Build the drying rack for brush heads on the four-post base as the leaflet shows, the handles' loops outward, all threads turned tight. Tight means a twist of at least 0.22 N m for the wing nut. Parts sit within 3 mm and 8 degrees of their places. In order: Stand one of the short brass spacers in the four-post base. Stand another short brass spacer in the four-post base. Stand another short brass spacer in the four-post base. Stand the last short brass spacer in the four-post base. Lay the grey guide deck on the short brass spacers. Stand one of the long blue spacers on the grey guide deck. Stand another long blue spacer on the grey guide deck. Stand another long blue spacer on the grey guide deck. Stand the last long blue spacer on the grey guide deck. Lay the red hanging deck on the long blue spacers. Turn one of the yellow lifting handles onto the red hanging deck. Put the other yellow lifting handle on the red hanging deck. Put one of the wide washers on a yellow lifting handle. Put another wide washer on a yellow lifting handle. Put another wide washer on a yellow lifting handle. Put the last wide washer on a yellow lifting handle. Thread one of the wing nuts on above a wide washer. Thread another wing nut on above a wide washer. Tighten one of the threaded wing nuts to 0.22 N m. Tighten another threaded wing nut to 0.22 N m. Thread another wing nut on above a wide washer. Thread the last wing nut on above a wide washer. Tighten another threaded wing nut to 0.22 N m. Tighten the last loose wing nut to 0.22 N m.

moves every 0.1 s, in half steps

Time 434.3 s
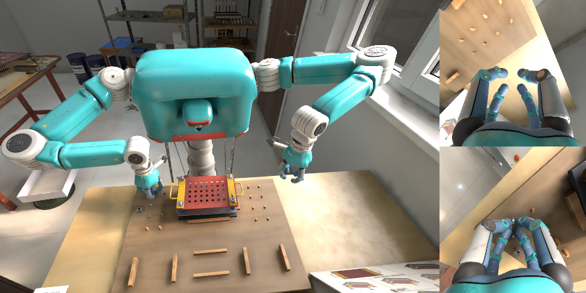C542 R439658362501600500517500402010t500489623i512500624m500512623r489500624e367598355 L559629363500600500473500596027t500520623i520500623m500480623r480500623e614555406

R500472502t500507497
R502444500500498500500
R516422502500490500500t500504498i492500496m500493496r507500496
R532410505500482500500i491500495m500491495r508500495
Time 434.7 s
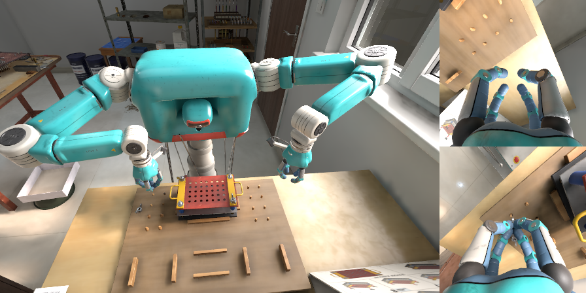C542 R442645362501600500522500402003t500493622i509500622m500509622r491500622e368592352 L559629363500600500473500596027t500520623i520500623m500480623r480500623e614555406

R553416508500478500500t500505497i490500495m500490495r510500495
R572428508498478502500t500506496i489500494m500490494
R586440508500476502500r510500494
R594450509500476500500m500489494
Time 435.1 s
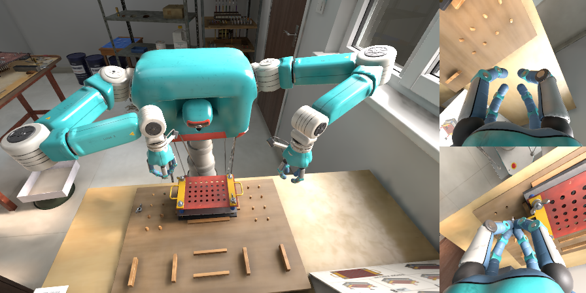C542 R458630364500600500539500408003t500493622i509500622m500509622r491500622e386584344 L559629363500600500473500596027t500520623i520500623m500480623r480500623e614555406

R600460510500476498500r511500494
R600468510500476500500
R602474510500476500500
R604480511498476498500
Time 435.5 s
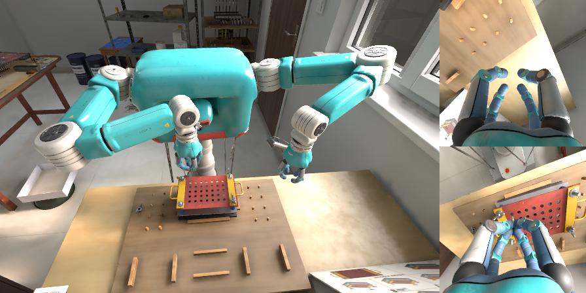C542 R480624366500600500555500417003t500493621i509500622m500509622r491500622e410580340 L559629363500600500473500596027t500520623i520500623m500480623r480500623e614555406

R604486511498478498500
R604492511500478500500
R604504511500476500500
R598516510500476498500
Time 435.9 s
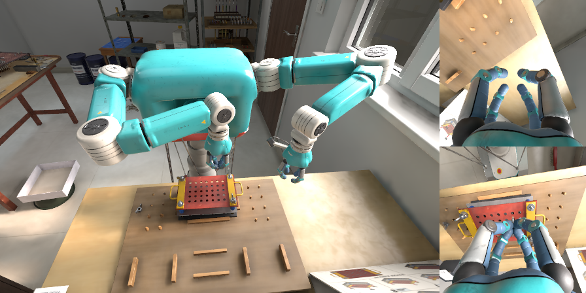C542 R503624368500600500569500428003t500493621i509500622m500509622r491500622e432578343 L559629363500600500473500596027t500520623i520500623m500480623r480500623e614555406

R570530508498482498500t500508495i487500492m500487492r513500492e561508523
R540536506498488498500i486500491m500486491e536512515
R518524503500492498500e513508506
Rr514500492e502502500
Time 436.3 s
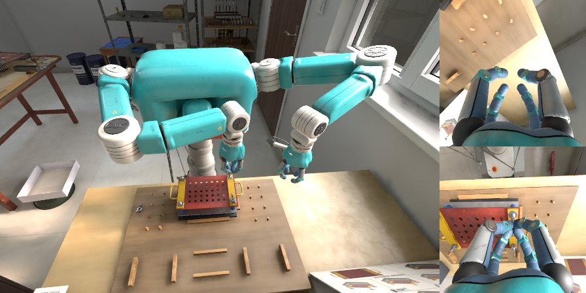C542 R511630369501600500575500434003t500493621i509500622m500509622r491500622e441580347 L559629363500600500473500596027t500520623i520500623m500480623r480500623e614555406

hold
hold
R500496502
hold
R499502504
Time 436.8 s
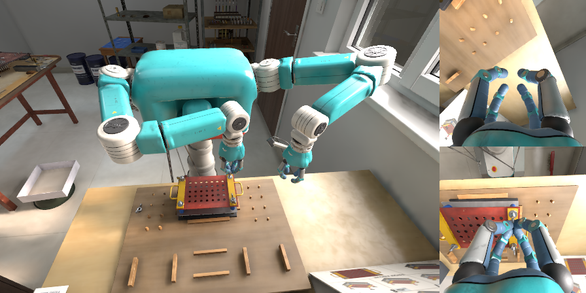C542 R511630369501600500575499434003t500493621i509500622m500509622r491500622e441580347 L559629363500600500473500596027t500520623i520500623m500480623r480500623e614555406

R499510506
R501516506
R501514504
R500512502
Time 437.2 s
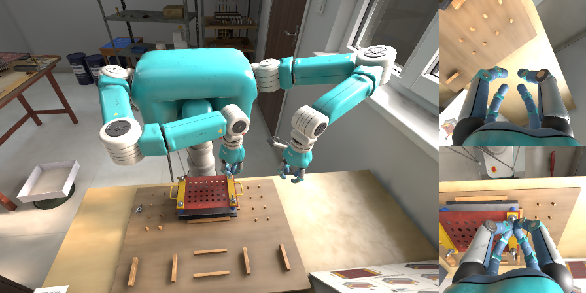C542 R511634369501600500575499434003t500493621i509500622m500509622r491500622e441582347 L559629363500600500473500596027t500520623i520500623m500480623r480500623e614555406

R500512502
R500510502
hold
hold
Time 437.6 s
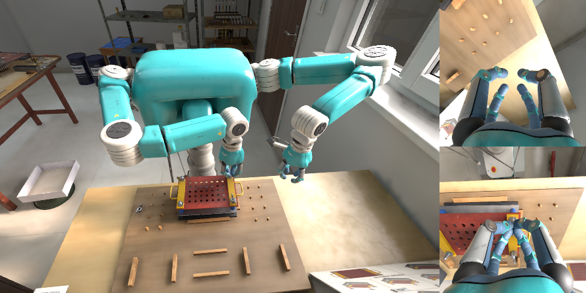C542 R511636370501600500575499434003t500493621i509500622m500509622r491500622e441583347 L559629363500600500473500596027t500520623i520500623m500480623r480500623e614555406

Ri486500492m500486492r513500492 L488498502500474502500t500499500i499500500m500501500r501500500
Rt500504498i491500495m500492495r508500495 L473496504500444502500t500495498i493500498m500506498r506500498e487492480
Rt500495500i501500499m500502499r498500499 L463494507500422500500t500499500i499500500m500501500r501500500
R498492502t500489502i508500501m500509501r491500501 L456494508500410500500
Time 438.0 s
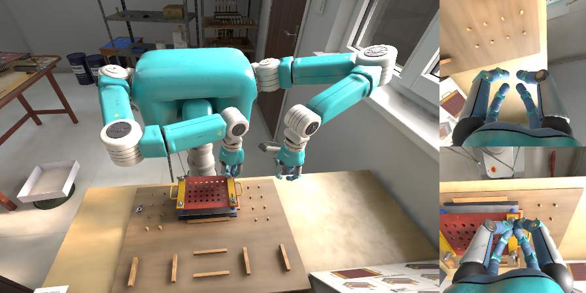C542 R511636370501600500575499434005t500491621i510500622m500510621r490500621e441583347 L553629363500600500434500575022t500518623i517500623m500483622r483500622e612554403

R492472499500494502500t500488502i510500501m500510501r490500501 L456494508500404500500
R480452495500486502500t500491502i511500502m500510502r491500502 L455494506500402500500e475490464
R449456487500474500500t500497500i505500501m500505501r496500501 L452494507500402500500e473488464
R418474478500464500500m500501501 L454494508500402502500e472490468
